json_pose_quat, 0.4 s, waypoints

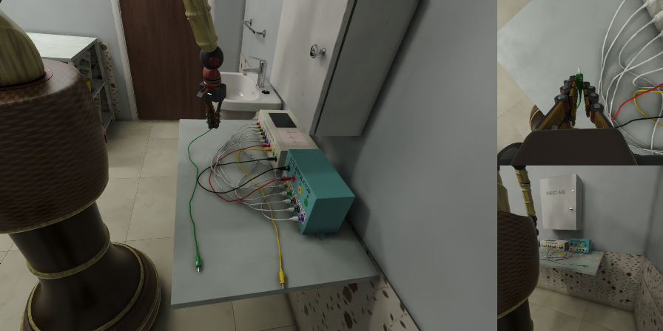R 611 100 96, 11 10 -99, 61 -79 -1, 10. Base. Camera 207 -769 604, 46 66 -60, 86 -50 11
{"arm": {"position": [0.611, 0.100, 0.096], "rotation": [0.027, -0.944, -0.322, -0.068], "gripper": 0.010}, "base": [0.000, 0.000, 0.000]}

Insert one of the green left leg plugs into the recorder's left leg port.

{"arm": {"position": [0.660, -0.020, 0.095], "rotation": [0.005, -0.996, -0.049, -0.071], "gripper": 0.000}}
